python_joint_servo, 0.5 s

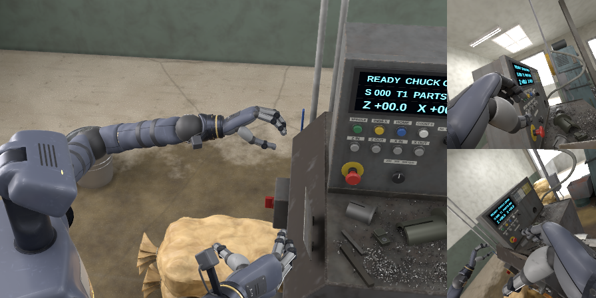R joints 53 59 11 129 -87 80 -86, 403 -217 1510, 21 93 -30, 98 -21 6, 96, tips 15 -12 123, 21 106 124, 4 106 125, -13 107 122, -28 104 102. L joints 56 58 -43 109 -152 22 -118, 654 204 1369, 71 -52 -48, -55 1 -83, 31, tips 15 -24 125, 21 -70 125, 4 -70 125, -12 -71 122, -27 -72 109. Torso joints 854. Camera 100 -893 2308, 28 73 -62, 93 -36 -1
right.servo_j([0.924, 1.024, 0.192, 2.250, -1.523, 1.392, -1.499])
right.gripper.move(0.096)
right.move_thumb(0.015, -0.012, 0.123)
right.move_index(0.021, 0.106, 0.124)
right.move_middle(0.004, 0.106, 0.125)
right.move_ring(-0.013, 0.107, 0.122)
right.move_little(-0.028, 0.104, 0.102)
left.servo_j([0.975, 1.004, -0.745, 1.898, -2.645, 0.380, -2.063])
left.gripper.move(0.031)
left.move_thumb(0.015, -0.024, 0.125)
left.move_index(0.021, -0.070, 0.125)
left.move_middle(0.004, -0.070, 0.125)
left.move_ring(-0.012, -0.071, 0.122)
left.move_little(-0.027, -0.072, 0.109)
torso.move(0.854)

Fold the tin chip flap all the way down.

right.servo_j([0.925, 1.024, 0.191, 2.251, -1.523, 1.392, -1.498])
left.servo_j([1.072, 0.798, -0.936, 1.807, -2.649, 0.514, -2.365])
left.move_thumb(0.015, -0.025, 0.124)
left.move_index(0.021, -0.070, 0.126)
left.move_little(-0.028, -0.072, 0.109)
